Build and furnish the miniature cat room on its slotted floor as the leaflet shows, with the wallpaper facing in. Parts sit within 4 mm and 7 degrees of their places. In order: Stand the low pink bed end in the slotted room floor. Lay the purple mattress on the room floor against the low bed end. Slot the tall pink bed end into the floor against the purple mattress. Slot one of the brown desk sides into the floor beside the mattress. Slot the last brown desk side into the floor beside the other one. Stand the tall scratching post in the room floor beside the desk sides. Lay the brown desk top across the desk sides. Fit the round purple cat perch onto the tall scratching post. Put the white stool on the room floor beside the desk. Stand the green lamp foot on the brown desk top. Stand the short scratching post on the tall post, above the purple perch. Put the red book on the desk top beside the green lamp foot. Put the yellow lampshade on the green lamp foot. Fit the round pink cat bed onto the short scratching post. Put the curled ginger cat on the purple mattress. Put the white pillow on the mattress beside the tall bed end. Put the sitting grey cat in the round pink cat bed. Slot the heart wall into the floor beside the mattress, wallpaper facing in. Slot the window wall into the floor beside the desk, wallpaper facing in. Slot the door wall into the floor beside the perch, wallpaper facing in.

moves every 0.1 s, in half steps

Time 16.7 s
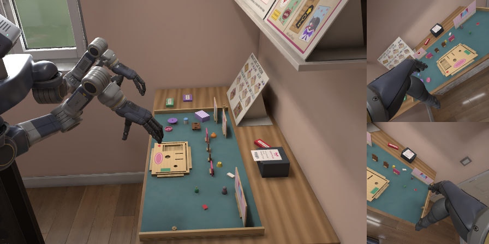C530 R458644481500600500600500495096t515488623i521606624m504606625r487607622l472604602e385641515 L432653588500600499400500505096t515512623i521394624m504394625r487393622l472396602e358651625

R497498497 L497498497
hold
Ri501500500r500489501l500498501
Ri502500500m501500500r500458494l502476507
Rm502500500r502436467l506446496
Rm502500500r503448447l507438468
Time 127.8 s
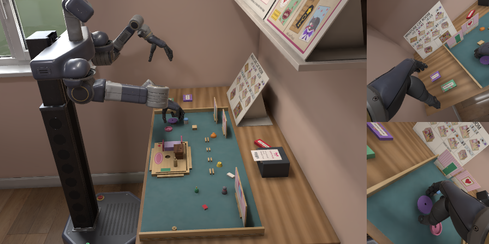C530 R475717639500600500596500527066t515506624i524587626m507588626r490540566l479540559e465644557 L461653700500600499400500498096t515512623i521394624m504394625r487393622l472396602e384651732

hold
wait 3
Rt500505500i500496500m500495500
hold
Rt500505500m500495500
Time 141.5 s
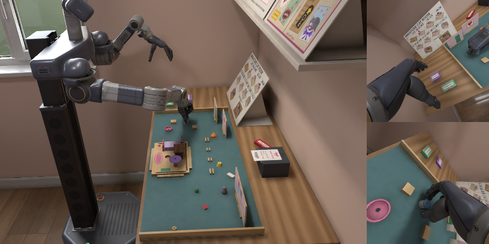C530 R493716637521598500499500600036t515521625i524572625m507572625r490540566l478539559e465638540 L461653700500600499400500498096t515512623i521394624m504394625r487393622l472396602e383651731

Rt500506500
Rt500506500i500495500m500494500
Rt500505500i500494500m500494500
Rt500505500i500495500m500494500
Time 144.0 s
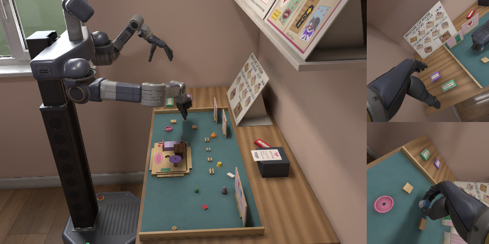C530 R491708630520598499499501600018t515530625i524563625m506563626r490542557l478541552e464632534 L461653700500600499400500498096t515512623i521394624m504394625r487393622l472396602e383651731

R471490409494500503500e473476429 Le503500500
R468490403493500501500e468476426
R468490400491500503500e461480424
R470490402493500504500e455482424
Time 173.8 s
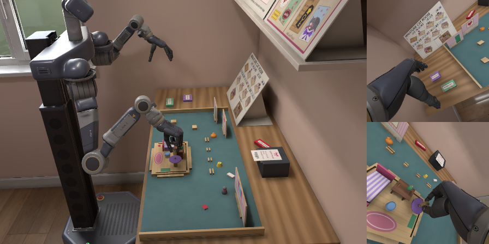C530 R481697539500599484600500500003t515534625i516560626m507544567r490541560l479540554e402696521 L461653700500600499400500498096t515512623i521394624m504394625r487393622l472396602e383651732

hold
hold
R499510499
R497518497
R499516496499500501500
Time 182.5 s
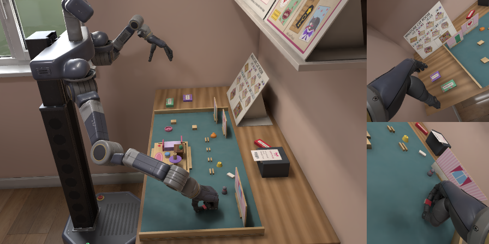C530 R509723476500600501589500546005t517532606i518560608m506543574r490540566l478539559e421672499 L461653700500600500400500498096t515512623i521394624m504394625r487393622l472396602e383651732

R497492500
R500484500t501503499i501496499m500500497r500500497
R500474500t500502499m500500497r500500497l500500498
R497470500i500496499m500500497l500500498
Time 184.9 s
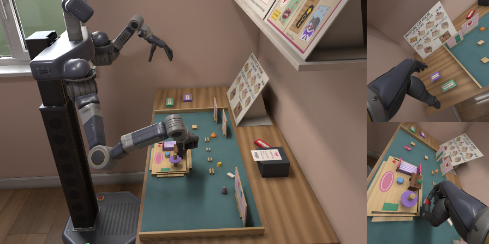C530 R491700536500600502534498594004t518533606i518559608m507544565r490542558l478541552e416681504 L461653700500600500400500498096t515512623i521394624m504394625r487393622l472396602e383651732

R470478595503464500500e524500513
R470486593503466500500e525502515
R471502583501468499500
R473518567501470499500
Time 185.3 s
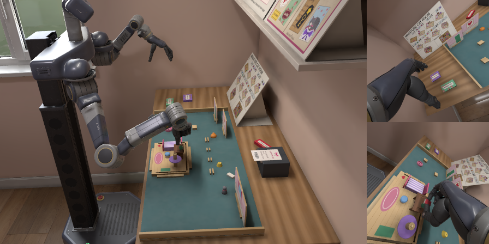C530 R485699555500600503509497600004t518533606i518559608m507544565r490542558l478541552e420681507 L461653700500600500400500498096t515512623i521394624m504394625r487393622l472396602e383651732

R481530541503480500500
R490536515501490501500
R496528501
R499514499
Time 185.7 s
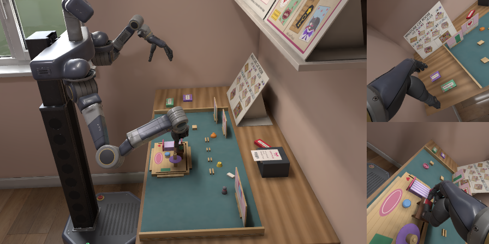C530 R483705559499600503502497600004t518533606i518559608m507544565r490542558l478541552e420684510 L461653700500600500400500498096t515512623i521394624m504394625r487393622l472396602e383651732

R500504497
hold
hold
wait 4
R496506498500498500500
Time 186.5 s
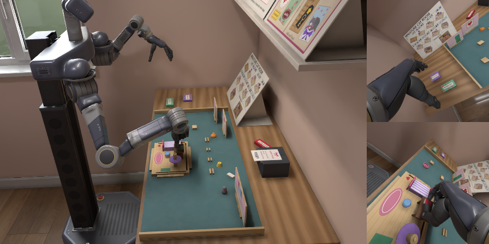C530 R483705559500600503502497600004t518533606i518559608m507544565r490542558l478541552e420684510 L461653700500600500400500498096t515512623i521394624m504394625r487393622l472396602e383651732

R496514498500496500500
R496516498
R499512499
R499506499
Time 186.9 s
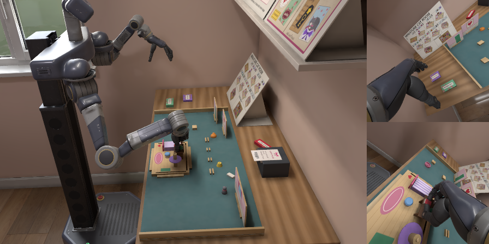C530 R483708559499600503500497600004t518533606i518559608m507544565r490542558l478541552e419685511 L461653700500600500400500498096t515512623i521394624m504394625r487393622l472396602e383651732

hold
R497500500
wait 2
Rt500502499i501496498
Rt500501500i500499500
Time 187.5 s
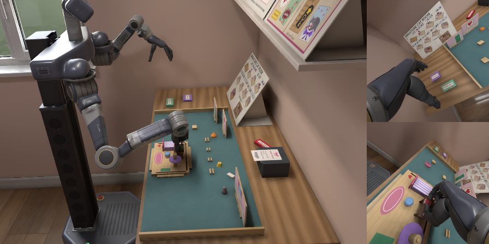C530 R483709559499600503500497600004t518533606i518559608m507544565r490542558l478541552e419685511 L461653700500600500400500498096t515512623i521394624m504394625r487393622l472396602e383651732

Rt500499500i500501500
Rt500497500i500502500
R499500499t500496501i500504500
Rt500495500i499504500
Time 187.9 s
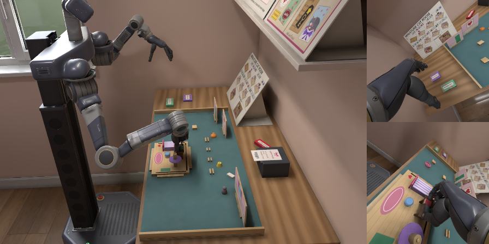C530 R483709559499600503500497600007t518531606i518561608m507544565r490542558l478541552e419685511 L461653700500600500400500498096t515512623i521394624m504394625r487393622l472396602e383651732

Rt499495500i499505500m500499504r500500503l500500502
Rm500500506r500500504l500500503
R499498499t499497500m500500506r500499503l500498505
R499488499m500500505r500500502l500499503
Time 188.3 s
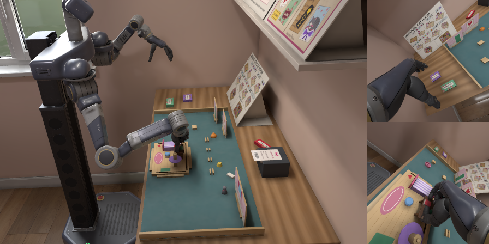C530 R483708559499600503500497600014t517526606i517566608m507544570r490541561l478541555e419685511 L461653700500600500400500498096t515512623i521394624m504394625r487393622l472396602e383651732

R497474500t500501500m500500504r500500502
R497456500t500502500r500500502l500500502
R499442499
R499448499t500501500r500500502e519474485
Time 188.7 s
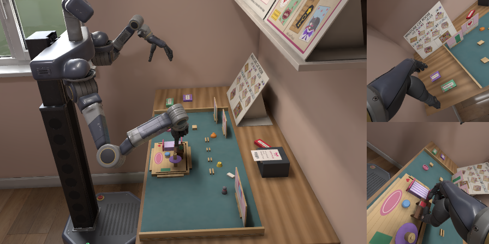C530 R483700559500600503500497600013t517527606i517566608m507544574r490541563l478540558e422682509 L461653700500600500400500498096t515512623i521394624m504394625r487393622l472396602e383651732

R497462500l501500501
R497480500r500500502
R497494500501498499500
Rr500499501l500499501
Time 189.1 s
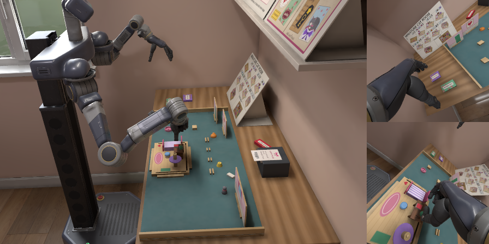C530 R483695559500600504499496600013t517527606i517566608m507544574r490541565l479540559e423680508 L461653700500600500400500498096t515512623i521394624m504394625r487393622l472396602e383651732

R499500499500500500500
hold
Rt501498504i499504505m499500504
Rt501488514i500516515m499505523
Rt500473517i502530516m498528544
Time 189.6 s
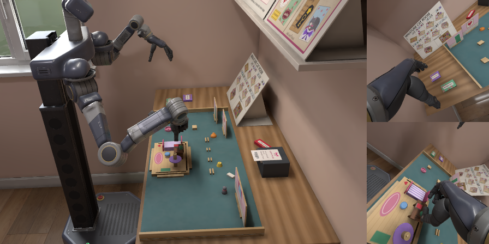C530 R483695559500600504499496600019t518524612i516572615m507543581r490540566l478539560e423680508 L461653700500600500400500498096t515512623i521394624m504394625r487393622l472396602e383651732

Rt500466513i504532510m499551545
Rt498473504i506522502m498553527
Rt498486499i505510499m503535507
Rt498495498m502518500
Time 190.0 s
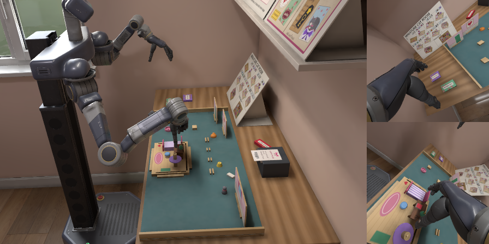C530 R483695559500600503499496600096t516490624i522605625m504598625r490540566l478539560e423680508 L461653700500600500400500498096t515512623i521394624m504394625r487393622l472396602e383651732

hold
hold
hold
hold
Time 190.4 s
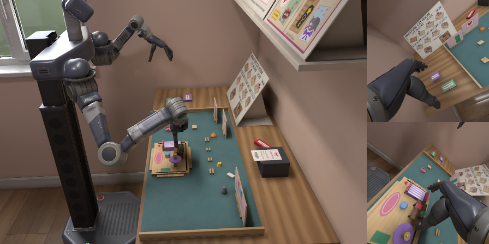C530 R483695559500600504499496600096t515488623i523606624m506606625r490540566l478539560e423680508 L461653700500600500400500498096t515512623i521394624m504394625r487393622l472396602e383651732

R509492495500504500500t500511502i500495501m500495500
R523490489500508500500t500518502i500488501m500488500
R547500480499516499500t500517501i500487500m500488500
R570516472497522500500t500512500i500489500m500488500
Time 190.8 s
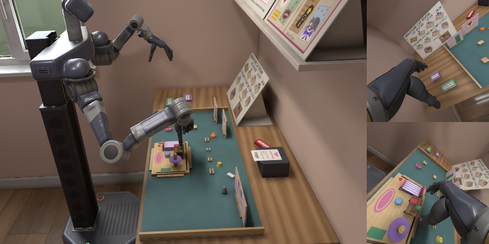C530 R490695556500600503508497600073t516505624i523592625m506594625r490540566l478539560e426678508 L461653700500600500400500498096t515512623i521394624m504394625r487393622l472396602e383651732

R583526468499526501500t499512500i500489500m500488500
R589532465499528499500t499515500i500487500m500488500
R590534464499530499500t500507500i500488500m500488500e531478506
R587536464499530499500t500504500i500488500m500488500e535476508
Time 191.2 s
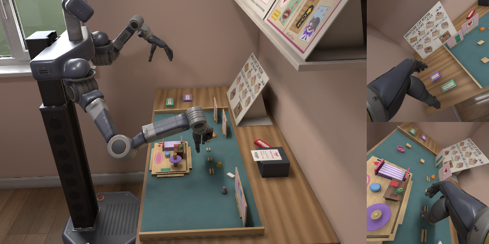C530 R510702548499600502529498596046t515518624i523578625m506580625r490540566l478539560e433673509 L461653700500600500400500498096t515512623i521394624m504394625r487393622l472396602e383651732

R586534465497528497500t500502500i500495500m500495500e538476514
R581532467497528497500t500502500i500496500m500495500
R566526473497522497500t500503500
R546518481499516499500i500497500
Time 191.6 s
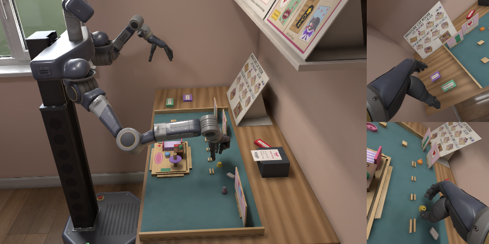C530 R526709542500600501546500589038t515520625i523573625m506573625r490540566l478539560e441668513 L461653700500600500400500498096t515512623i521394624m504394625r487393622l472396602e383651732

R526510489499510499500t501506499i500496499m500496499r500500498l501500498
R513502493t500502500i500499500m500499500r499500500l501500500
R503500497t500499500i500501500r500500501
Rt500498500l500500501
Rr500500501
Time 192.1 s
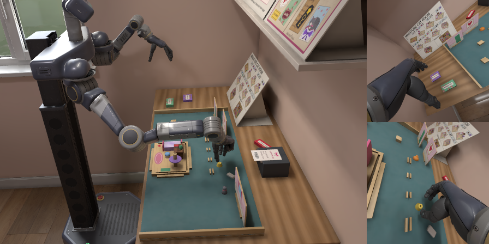C530 R529710541500600500548500588036t515521624i523572625m506572625r490540566l479539560e443667514 L461653700500600500400500498096t515512623i521394624m504394625r487393622l472396602e383651732

hold
hold
R496510498500502500500
R496522498
R496532498
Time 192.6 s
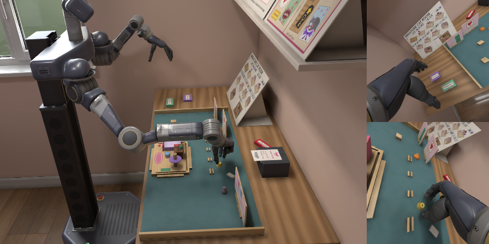C530 R529713541500600500549500587036t515521624i523572625m506572625r490540566l479539560e443668515 L461653700500600500400500498096t515512623i521394624m504394625r487393622l472396602e383651732

R497534500
R497528500
R497520500
R497510500
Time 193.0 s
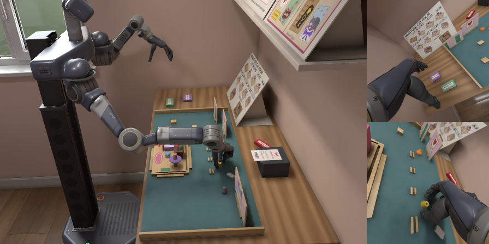C530 R528719541500600500549500587036t515521624i523572625m506572625r490540566l479539560e442670516 L461653700500600500400500498096t515512623i521394624m504394625r487393622l472396602e383651732

hold
hold
Rt500504500i500496500m500495500
hold
Rt500504500i500495500m500495500
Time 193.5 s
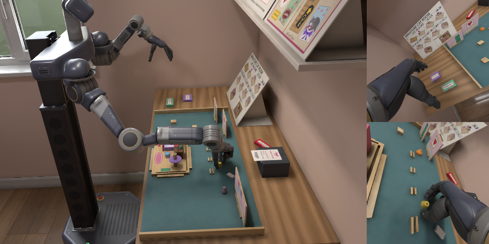C530 R528719541500600500549500587031t515523624i523569625m506568625r490540566l479539560e442670516 L461653700500600500400500498096t515512623i521394624m504394625r487393622l472396602e383651732

Rt500504500i500495500m500495500
Ri500495500m500495500
Rt500504500i500495500m500495500
Rt500504500i500495500m500495500
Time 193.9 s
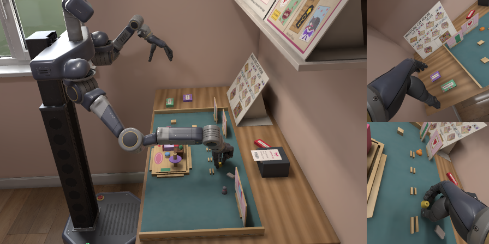C530 R528719541500600500549500587022t515526624i523564625m506563625r490540566l479539560e442670516 L461653700500600500400500498096t515512623i521394624m504394625r487393622l472396602e383651732

Rt500504500i500495500m500495500
Rt500505500i500495500m500495500
Rt500505500i500495500m500495500
Rt500501500m500500499
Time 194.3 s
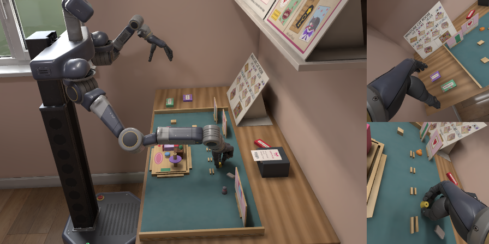C530 R528719541500600500549500587016t515528625i524559626m506558626r490540566l479539560e442670516 L461653700500600500400500498096t515512623i521394624m504394625r487393622l472396602e383651732

Rt500506498i500498499m500498498r500500499l500500499
Rt500508498m500497498r500500497l500500497
Rt500509498i499497499m500496499
R499498499r500500497
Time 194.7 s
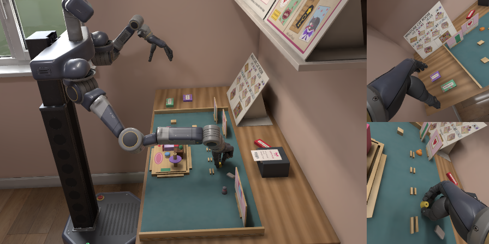C530 R528719541500600500549500587015t515529625i524558625m506558625r490540564l479539557e442670516 L461653700500600500400500498096t515512623i521394624m504394625r487393622l472396602e383651732

R499490499r500500497l501501498
R497480500
R497472500
R499470499r500501498l500501498
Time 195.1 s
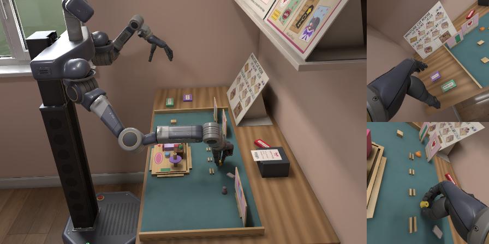C530 R528715541500600500549500587014t515529624i524559626m506558626r490540561l479540555e442670515 L461653700500600500400500498096t515512623i521394624m504394625r487393622l472396602e383651732

R499474499
R497482500
hold
hold
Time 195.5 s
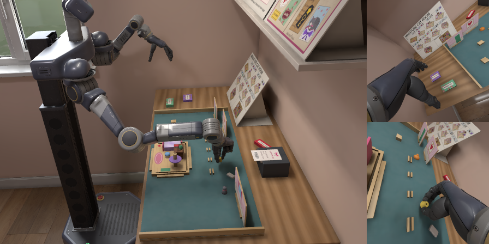C530 R528711541500600500549500587014t515529624i524559626m506558626r490541559l479541554e442669515 L461653700500600500400500498096t515512623i521394624m504394625r487393622l472396602e383651732

hold
R487492504e493500490
R474484508
R453476514
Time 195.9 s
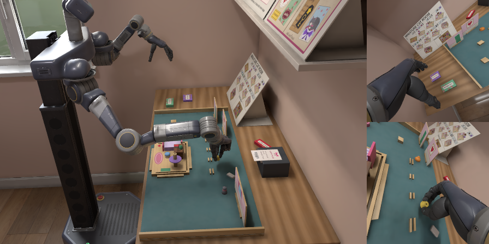C530 R525709542500600500549500587014t515529624i524559626m506558626r490541559l479541554e440669513 L461653700500600500400500498096t515512623i521394624m504394625r487393622l472396602e383651732

R434468521
R423460524503500500500
R417456526
R414456529t502507498i499496498r500501499e452524485
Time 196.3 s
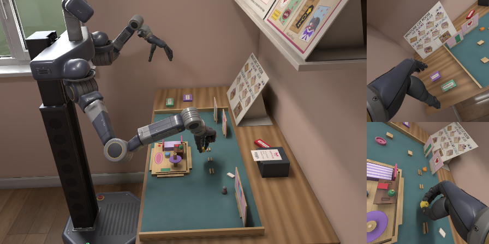C530 R508701548501600501549499587014t515529624i524559626m506558626r490541559l479541554e429677509 L461653700500600500400500498096t515512623i521394624m504394625r487393622l472396602e383651732

R414456529501500501500e455520488
R419460528e461520493
R424468525e465518498
R440480518
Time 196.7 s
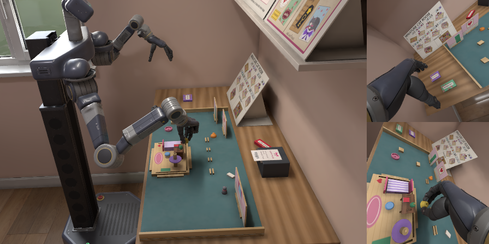C530 R492693553501600501549498587014t516529624i523559625m506558626r490542559l479541554e420681507 L461652700500600499400500498096t515512623i521394624m504394625r487393622l472396602e383651732

R459492512501500501500
R476502507
R490506504t500507499
R497504500501498501500
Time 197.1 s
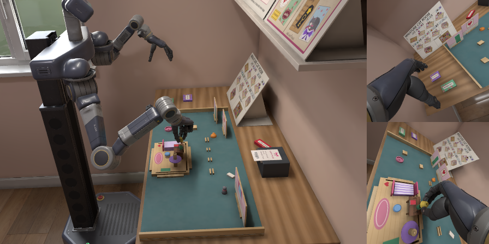C530 R487693555501600502549498587015t516529625i523559625m506558626r490542559l479541554e416684508 L461653700500600500400500498096t515512623i521394624m504394625r487393622l472396602e383651732

R499502499
hold
hold
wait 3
R496506498497500497500
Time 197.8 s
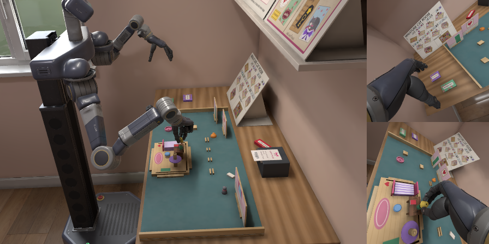C530 R487694555500600502549498587014t516529625i523559625m506558626r490542559l479541554e416684508 L461653700500600500400500498096t515512623i521394624m504394625r487393622l472396602e383651732

R494514500496502496500
R496516501
R499512499499500499500t499507498i500496499
R501508499
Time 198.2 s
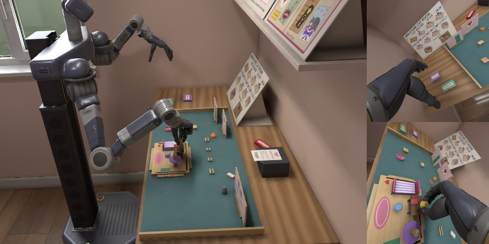C530 R487697555502600500550499587014t516529625i523559625m506558626r490542559l479541554e414686509 L461653700500600500400500498096t515512623i521394624m504394625r487393622l472396602e383651732

R500506500
R499504501
R497504500
R497508497
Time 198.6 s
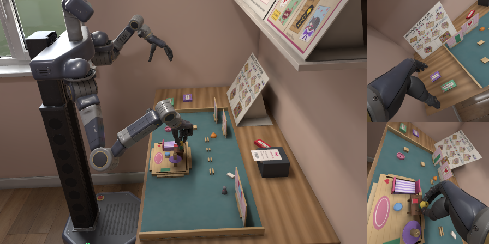C530 R487698555502600500549499587014t515529624i524558625m506558626r490542559l479541554e414686510 L461653700500600500400500498096t515512623i521394624m504394625r487393622l472396602e383651732

R497510497
hold
hold
hold
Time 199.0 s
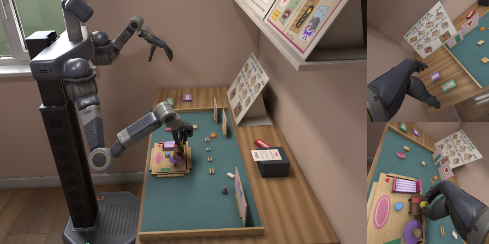C530 R487699555502600500549499587014t515529624i524558625m506558626r490542559l479541554e413687510 L461653700500600500400500498096t515512623i521394624m504394625r487393622l472396602e383651732

hold
Rt501504499i500498499m500498499
Rt501500500i500499500m500500501
Rt500498500i500502500m500502500
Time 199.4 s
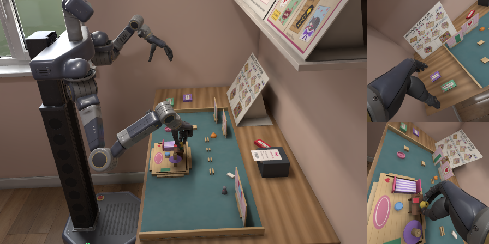C530 R487699555502600500549499587015t515528625i524558625m506558626r490542559l479541554e413687510 L461653700500600500400500498096t515512623i521394624m504394625r487393622l472396602e383651732

Rt500497500i500503500m500503500
Rt500496500i500504500m500504500
Rt500493500i500510500m500511500r500500502l500500501
Rt500486500i500517500m500518500r500500503
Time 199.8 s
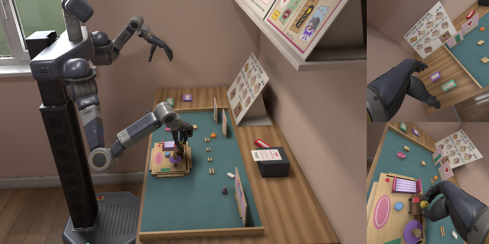C530 R487699555502600500549499587025t515524625i524563625m506563626r490542559l479541554e413687510 L461653700500600500400500498096t515512623i521394624m504394625r487393622l472396602e383651732

Ri500517500m500517500r500500504l500499502
Rt500493500
Ri499505500l500500502
Rr499500502l500500502
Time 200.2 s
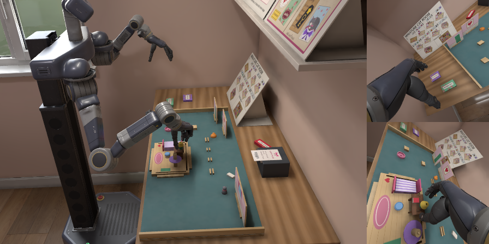C530 R487699555502600500549499587052t515513625i524580625m506580626r490542563l478540557e413687510 L461653700500600500400500498096t515512623i521394624m504394625r487393622l472396602e383651732

hold
Rl500500502
Rr500499501
R497494500
R499482501r500499501l501499501
R498472504
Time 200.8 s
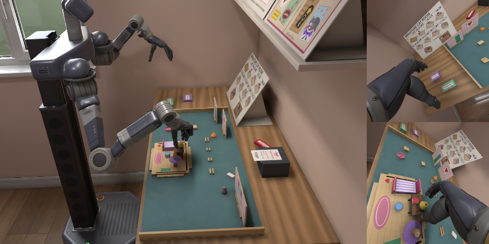C530 R487698555502600500549499587052t515513625i523580625m506580626r490540565l478540559e414686510 L461653700500600500400500498096t515512623i521394624m504394625r487393622l472396602e383651732

R497466508r500500501
R491474525
R483492552e514500506
R477508574
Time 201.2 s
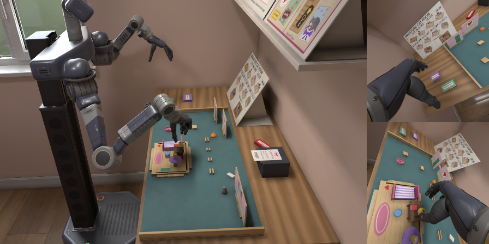C530 R486693561502600500549499587052t515513625i523580625m506580626r490540566l479539559e417685509 L461653700500600500400500498096t515512623i521394624m504394625r487393622l472396602e383651732

R475518587499500501500
R474526594
R472528593501500501500
R472526593
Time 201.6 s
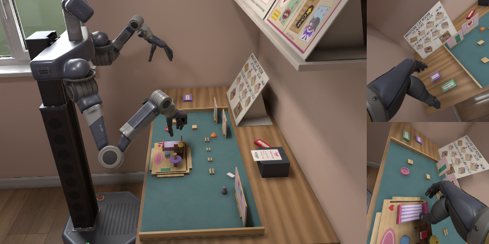C530 R480698581501600500549500587052t515513625i523580625m506580626r490540566l479539559e420689516 L461653700500600500400500498096t515512623i521394624m504394625r487393622l472396602e383651732

R472526593e516510531
R472528593500500500500
R474528591
R474526589
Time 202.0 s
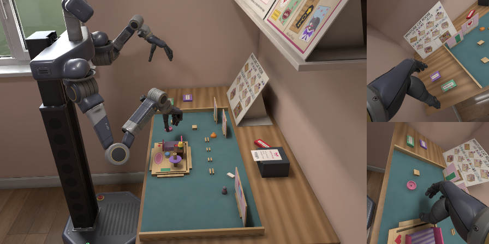C530 R475704601500600499549500587052t515513625i523580625m506580626r490540566l479539559e424691524 L461653700500600500400500498096t515512623i521394624m504394625r487393622l472396602e383651732

R474526586
R477522572501500501500
R483516552
R489510532
